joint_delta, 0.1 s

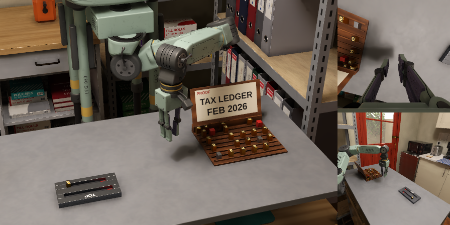R joints -64 111 73 113 64 96 -72, 638 14 104, 0 0 -100, 31 -95 0, 23. Torso joints 599. Base. Camera 1943 -467 998, -81 29 -51, 34 94 0

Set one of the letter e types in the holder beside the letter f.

R429511506504493490395500 B500500500
